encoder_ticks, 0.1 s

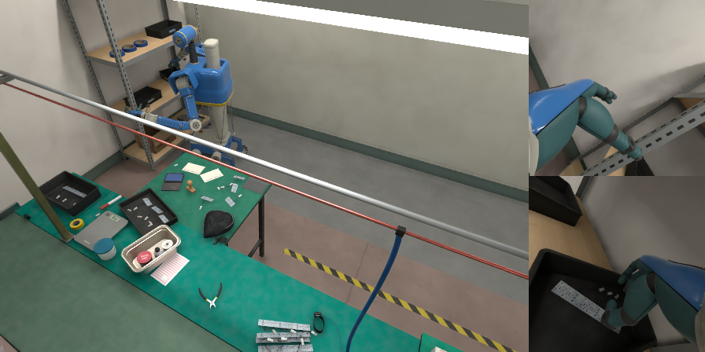R joints 18 95 -40 76 -35 37 118, 534 -581 715, 15 5 -99, 92 36 16, 24, tips 17 19 106, 16 74 108, 6 44 74. L joints -18 18 39 123 97 -49 40, 443 390 830, 58 -81 10, -81 -58 5, 96, tips 15 12 123, 21 -106 124, 4 -106 125. Torso joints 393. Base. Camera -955 2323 2045, 14 -73 -67, -98 -18 0
2254,3133,1596,2911,1645,2473,3385,24,17,19,106,16,74,108,6,44,74,1838,2249,2488,3443,3148,1495,2498,96,15,12,123,21,-106,124,4,-106,125,393,0,0,2048

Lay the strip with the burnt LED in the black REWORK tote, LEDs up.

2124,3233,1648,3059,1789,2328,3353,25,17,19,106,16,74,108,6,44,74,1839,2250,2487,3442,3146,1495,2499,96,15,12,123,21,-106,124,4,-106,125,393,0,0,2048
